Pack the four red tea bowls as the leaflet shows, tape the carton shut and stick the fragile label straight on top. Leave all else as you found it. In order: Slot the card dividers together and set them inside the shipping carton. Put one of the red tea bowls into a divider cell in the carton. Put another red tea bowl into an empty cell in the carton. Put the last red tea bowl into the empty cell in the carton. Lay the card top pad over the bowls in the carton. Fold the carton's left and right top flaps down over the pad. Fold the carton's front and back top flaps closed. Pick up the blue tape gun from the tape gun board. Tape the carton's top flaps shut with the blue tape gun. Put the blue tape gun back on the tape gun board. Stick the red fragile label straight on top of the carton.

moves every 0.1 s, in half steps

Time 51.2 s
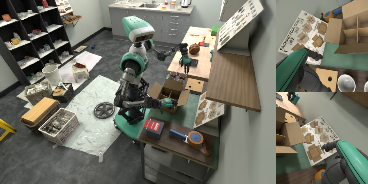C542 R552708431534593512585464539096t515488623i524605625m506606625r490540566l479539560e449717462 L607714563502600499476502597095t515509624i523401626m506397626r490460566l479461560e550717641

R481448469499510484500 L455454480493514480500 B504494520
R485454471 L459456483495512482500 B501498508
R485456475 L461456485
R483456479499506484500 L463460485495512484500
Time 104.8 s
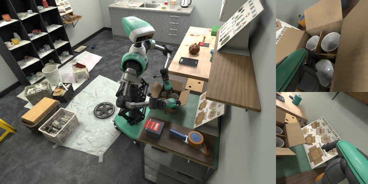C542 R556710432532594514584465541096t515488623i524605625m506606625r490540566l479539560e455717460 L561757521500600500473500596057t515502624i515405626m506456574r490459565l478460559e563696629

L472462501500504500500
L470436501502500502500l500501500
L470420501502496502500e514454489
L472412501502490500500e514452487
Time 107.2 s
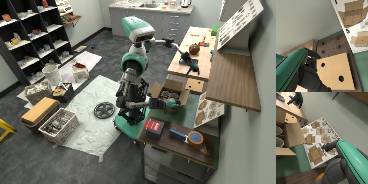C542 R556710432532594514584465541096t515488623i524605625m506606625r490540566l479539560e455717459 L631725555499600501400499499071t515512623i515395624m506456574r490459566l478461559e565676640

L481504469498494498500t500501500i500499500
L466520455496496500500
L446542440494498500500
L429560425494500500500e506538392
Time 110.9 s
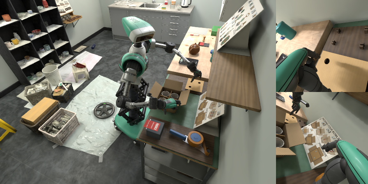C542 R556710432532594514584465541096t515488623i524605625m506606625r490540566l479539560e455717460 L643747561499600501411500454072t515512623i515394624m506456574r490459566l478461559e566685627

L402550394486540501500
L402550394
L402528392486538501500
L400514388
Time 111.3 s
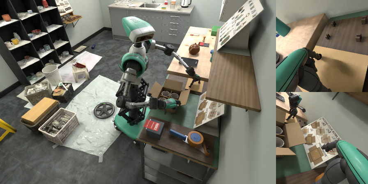C542 R556710432532594514584465541096t515488623i524605625m506606625r490540566l479539560e455717460 L643762561500600500411500454072t515512623i515394624m506456574r490459566l478461559e565691625

L398506386
L396492384
L396478382484540503500
hold
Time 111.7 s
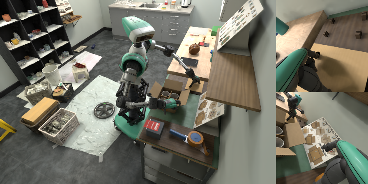C542 R556710432532594514584465541096t515488623i524605625m506606625r490540566l479539560e455717460 L644765562500600500411500454072t515513623i515394624m506456574r490459566l478461559e564693624

Lt500497501
Lt500492501
hold
Lt500498501i500506502m500500499r500500499
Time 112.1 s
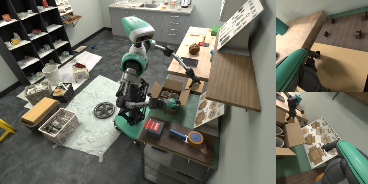C542 R556710432532594514584465541096t515488623i524605625m506606625r490540566l479539560e455717460 L643765562500600500411500454067t515507624i515393623m506456574r490459566l478461559e564693625

Lt500500501i500509503m500500497r500500497l501499498
Lt500496501i500511503
Lt500492502i500507502m500500497r500500497l501499497
Lm500500497r500500497
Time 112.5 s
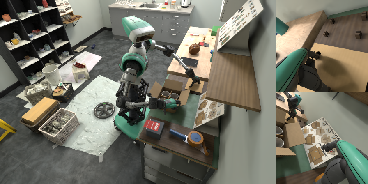C542 R556710432532594514584465541096t515488623i524605625m506606625r490540566l479539560e455717460 L643765562500600500411500454069t515511623i515398625m506456570r490459562l479460556e564693625

Lm500500497l500500498
Lm500500497r500499498l500500498
hold
L398472382
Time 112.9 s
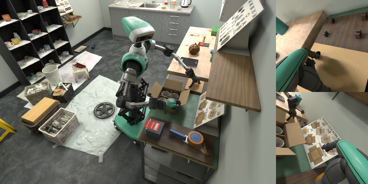C542 R556710432532594514584465541096t515488623i524605625m506606625r490540566l479539560e455717460 L643765562500600499411500454068t515510624i515397625m506456567r490459560l479460554e564693625

L398460384
L398442386488540504500e501490424
L400428394488548504500
L397420402490560502500
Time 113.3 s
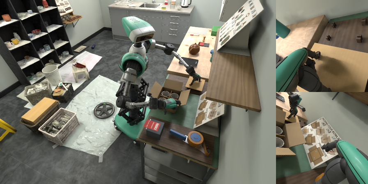C542 R556710432532594514584465541096t515488623i524605625m506606625r490540566l479539560e455717460 L644758563500600500409500459067t515509624i515397625m506456567r490459560l479460554e565690627

L393418412490572502500
L393414420492580502500
L395414426492584502500
L394416430494586500500
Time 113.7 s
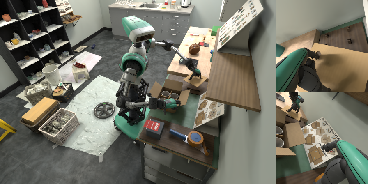C542 R556710432532594514584465541096t515488623i524605625m506606625r490540566l479539560e455717460 L641744563500600500400500492067t515509624i515397625m506456567r490459560l479460554e564684639

L394416434494586500500e506482492
L392420436494584500500
L390428434496582500500
L384436432496582500500
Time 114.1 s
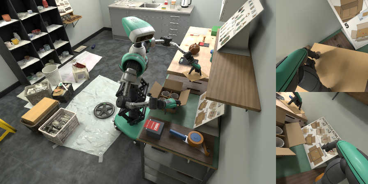C542 R556710432532594514584465541096t515488623i524605625m506606625r490540566l479539560e455717459 L637731563500600500405500533067t515509624i515397625m506456567r490459560l479460554e561678651

L375446425496580500500
L369456421496578500500
L361466415496578500500
L355476411496578502500
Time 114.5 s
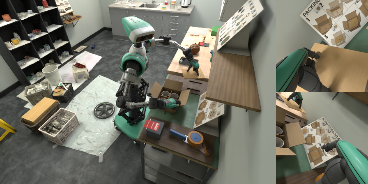C542 R556710432532594514584465541096t515488623i524605625m506606625r490540566l479539560e455717459 L628725557500600499426500567067t515509624i515397625m506456567r490459560l479460554e560677655

L351482409496576502500
L347484406496574500500
L345486410496574500500
L347486414498574500500
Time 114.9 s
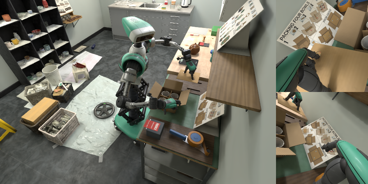C542 R556710432532594514584465541096t515488623i524605625m506606625r490540566l479539560e455717459 L615725547499600499458500591067t515509624i515397625m506456567r490459560l479460554e561679651

L349484419498574500500
L347482420496574500500e530520401
L347482424496574500500
L348480429498574498500
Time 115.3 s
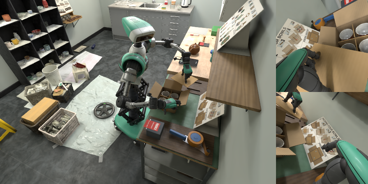C542 R556710432532594514584465541096t515488623i524605625m506606625r490540566l479539560e455717459 L602724536499600500497500600067t515509624i515397625m506456567r490459560l479460554e564680644

L348482431498574498500
L350482433498574498500
L350482437498576498500
L350480439498576496500
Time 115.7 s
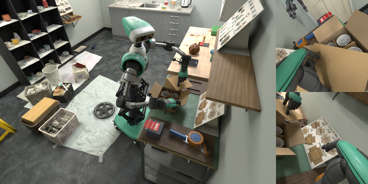C542 R556710432532594514584465541096t515488623i524605625m506606625r490540566l479539560e455717460 L589725525498600500537500593067t515509624i515397625m506456567r490459560l479460554e566683631

L350478441496576496500
L352478443496576496500
L354478447496576494500
L354478449496576494500e483490371
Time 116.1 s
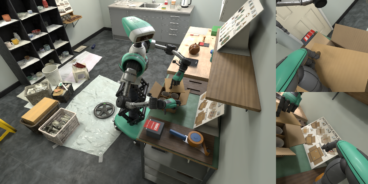C542 R556710432532594514584465541096t515488623i524605625m506606625r490540566l479539560e455717460 L576725514498600501570501571067t515509624i515397625m506456567r490459560l479460554e566684614

L354484453496574494500e477482373
L357492459498570496500e470476379
L367518473498560496500e470484397
L386544486496544496500e471510421
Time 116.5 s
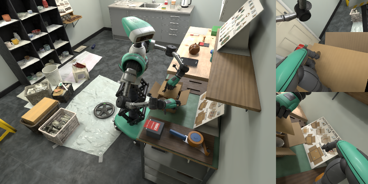C542 R556710432532594514584465541096t515488623i524605625m506606625r490540566l479539560e455717459 L566730505499600501588501547067t515509624i515397625m506456567r490459560l479460554e563679598

L400536498496532498500e472526439
L406508507
hold
hold
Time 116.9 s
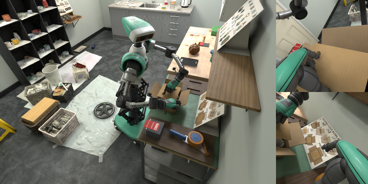C542 R556710432532594514584465541096t515488623i524605625m506606625r490540566l479539560e455717460 L566735505498600501589501546067t515509624i515397625m506456567r490459560l479460554e562681597

hold
hold
L404482507
hold
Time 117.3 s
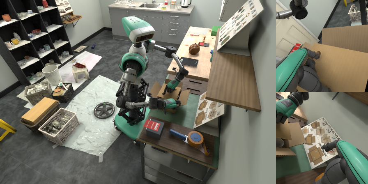C542 R556710432532594514584465541096t515488623i524605625m506606625r490540566l479539560e455717460 L566735505498600501589501546067t515509624i515397625m506456567r490459560l479460554e562681597

hold
L402480506498528498500
hold
hold
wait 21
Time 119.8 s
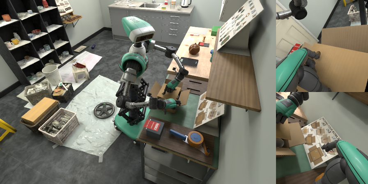C542 R556710432532594514584465541096t515488623i524605625m506606625r490540566l479539560e455717460 L566736505498600501589501545067t515509624i515397625m506456567r490459560l479460554e562681597

L402494502498524498500
L402510500498522498500
L400516500496520498500
L402514500
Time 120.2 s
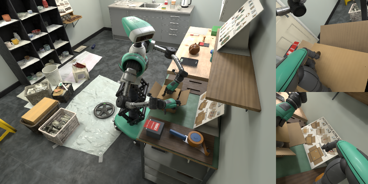C542 R556710432532594514584465541096t515488623i524605625m506606625r490540566l479539560e455717460 L565741505498600502588501547067t515509624i515397625m506456567r490459560l479460554e562684597

L404512501496522498500
L402512500
L400506498
L400502496494526500500
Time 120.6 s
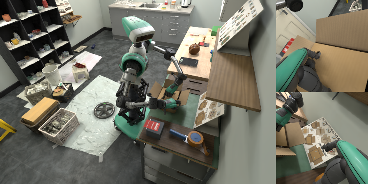C542 R556710432532594514584465541096t515488623i524605625m506606625r490540566l479539560e455717460 L565749505499600502587500549067t515509624i515397625m506456567r490459560l479460554e560688596

L402496496
L402490498t500495501i500505501r500500499
Lt500498500i500502500
L400472496t500501500i500499500r500500501
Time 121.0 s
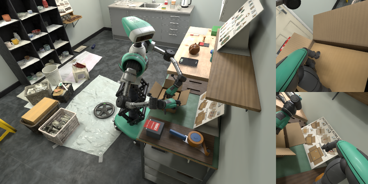C542 R556710432532594514584465541096t515488623i524605625m506606625r490540566l479539560e455717460 L565753505499600502588500548067t515509624i515397624m506456567r490459559l479460554e560690596

Lr500500501
L398470496t500502500i500499500
Lt500502500i500499500
Lt500502499i500498499
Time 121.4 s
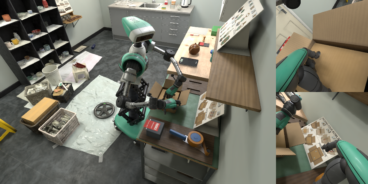C542 R556710432532594514584465541096t515488623i524605625m506606625r490540566l479539560e455717460 L565753505499600502587500549072t515512623i515394624m506456567r490459560l479460554e560690596

hold
hold
Li500497499
Li501496498
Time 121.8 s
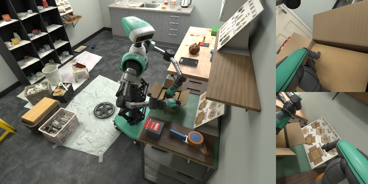C542 R556710432532594514584465541096t515488623i524605625m506606625r490540566l479539560e455717460 L565753505499600502587500549073t515514622i515395624m506456567r490459560l479460554e560690596

hold
Lt500499501i500499500m500500504r500500502l500500502
Li500499500r500501503l500501502
Lr500500502l500500502
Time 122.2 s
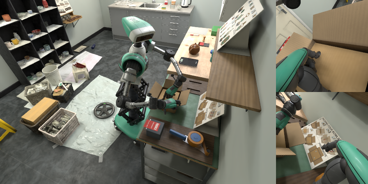C542 R556710432532594514584465541096t515488623i524605625m506606625r490540566l479539560e455717460 L565753505499600502587500549073t515513623i516394623m506456570r490459562l478460556e560690596

Lm500500502r500500502l500500502
Lm500500501
hold
Lt501500500
hold
Li499499499
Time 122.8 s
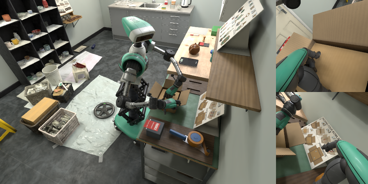C542 R556710432532594514584465541096t515488623i524605625m506606625r490540566l479539560e455717460 L565753505499600502587500549073t515513623i516395624m506456572r490459564l478460558e560690596

hold
hold
hold
Lt499498501i500497499
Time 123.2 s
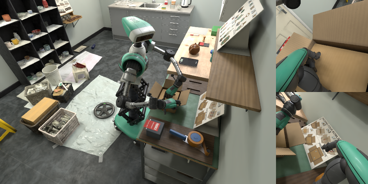C542 R556710432532594514584465541096t515488623i524605625m506606625r490540566l479539560e455717460 L565753505499600502587500549073t516514622i515396624m506456572r490459564l478460558e560690596

Li500496499
hold
hold
Li501500500
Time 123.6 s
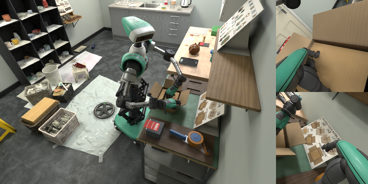C542 R556710432532594514584465541096t515488623i524605625m506606625r490540566l479539560e455717460 L565753505499600502587500549072t515512623i515393623m506456572r490459564l478460558e560690596

Lt500501500i500501501
hold
hold
hold
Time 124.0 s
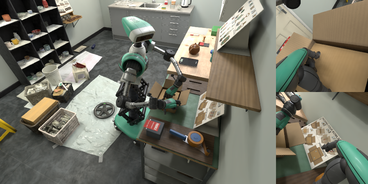C542 R556710432532594514584465541096t515488623i524605625m506606625r490540566l479539560e455717460 L565753505499600502587500549073t515514622i515395624m506456572r490459564l478460558e560690596

Lt501499501
L400468496
L400466494
hold
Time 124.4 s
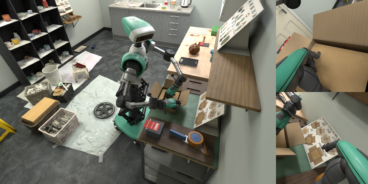C542 R556710432532594514584465541096t515488623i524605625m506606625r490540566l479539560e455717460 L566753504499600502587500549072t515513623i515395624m506456572r490459564l478460558e560690596

Li500498499
L398468496
Li501497499
hold
hold
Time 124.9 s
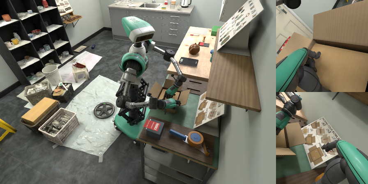C542 R556710432532594514584465541096t515488623i524605625m506606625r490540566l479539560e455717460 L566753504499600502587500549072t516513623i516395624m506456572r490459564l478460558e560690596

L400452498i500498499
R485452479499506484500t500501500i499500500m500499500 L400436500i499500500m500500501r500501501l501500501
R500452506497496480500 L402422500496526498500m500500502e490476458
R515454535495484476500t500501501i500499500m500498500 L402416502m500500502r500500502e492470458
